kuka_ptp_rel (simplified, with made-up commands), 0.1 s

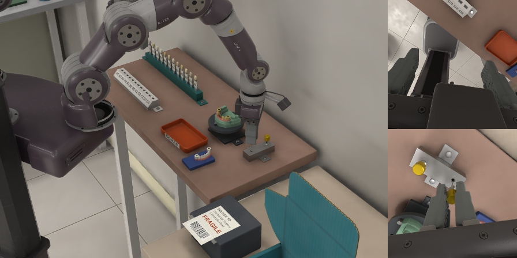R joints 44 42 16 92 0 30 -150, 366 -484 70, 0 0 -100, -96 -27 0, 14. L joints -36 30 -2 96 0 55 36, 409 -62 254, 0 0 -100, 0 -100 0, 94. Torso joints 914. Base. Camera -865 -1059 1061, 69 43 -58, 50 -86 -4

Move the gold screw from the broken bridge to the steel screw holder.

R: PTP_REL {A1 -0.02, A2 0.69, A3 0.20, A4 -0.37, A5 0.00, A6 -0.51, A7 0.02}
R: GRIP(0.0)
L: PTP_REL {A1 0.00, A2 0.04, A3 -0.01, A4 -0.05, A5 0.00, A6 0.03, A7 0.00}
